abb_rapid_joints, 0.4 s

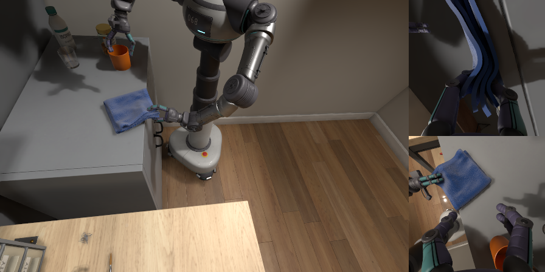R joints 89 58 101 128 76 78 -53, 340 -144 1069, 43 20 -88, 54 -84 7, 53, tips 0 -33 96, 8 31 97, -8 32 97. L joints 63 23 50 74 -92 68 -41, 384 15 927, 57 -78 25, 53 13 -84, 4, tips 0 12 97, 8 -3 98, -8 -3 97. Torso joints 400. Camera 676 415 1480, -50 -28 -82, -61 79 10
T_ROB_R: MoveAbsJ [89.2,58.3,101.1,128.0,75.9,78.4,-52.9], vmax, fine, tool0;
T_ROB_R: g_MoveTo 53.0;
T_ROB_R: Set_thumb [0.0,-32.7,96.2];
T_ROB_R: Set_index [7.6,31.3,96.7];
T_ROB_R: Set_middle [-7.6,31.8,96.7];
T_ROB_L: MoveAbsJ [63.5,23.0,50.3,73.6,-92.5,68.1,-40.5], vmax, fine, tool0;
T_ROB_L: g_MoveTo 4.1;
T_ROB_L: Set_thumb [0.0,12.4,97.1];
T_ROB_L: Set_index [7.6,-2.6,97.6];
T_ROB_L: Set_middle [-7.6,-3.2,97.3];
Set_torso [400.3];

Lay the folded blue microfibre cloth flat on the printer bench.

T_ROB_R: MoveAbsJ [89.2,58.3,101.0,128.0,75.9,78.4,-52.9], vmax, fine, tool0;
T_ROB_R: g_MoveTo 53.2;
T_ROB_R: Set_thumb [0.0,-33.5,96.2];
T_ROB_R: Set_index [7.6,31.5,96.7];
T_ROB_R: Set_middle [-7.6,31.6,96.4];
T_ROB_L: MoveAbsJ [77.7,31.8,52.9,98.5,-73.6,51.4,-46.1], vmax, fine, tool0;
T_ROB_L: g_MoveTo 0.0;
T_ROB_L: Set_thumb [0.0,-16.1,78.9];
T_ROB_L: Set_index [7.6,18.0,83.9];
T_ROB_L: Set_middle [-7.6,16.6,84.3];
